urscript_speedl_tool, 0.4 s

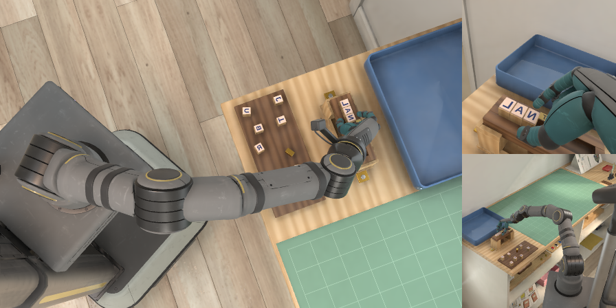R 234 1220 268, -18 86 48, 94 0 35, 18, tips 13 18 104, 13 60 105, 6 37 56. Base. Camera 1319, -1 99 16, 100 1 0

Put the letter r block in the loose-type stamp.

speedl(in_tool([0.021, -0.152, -0.005, 0.53, -0.01, -0.91]), a=5)
rq_move(194)
set_thumb([0.001, 0.007, 0.000])
set_index([0.002, -0.006, 0.000])
set_middle([0.000, -0.002, 0.007])
set_base([0.000, 0.000, 0.000])
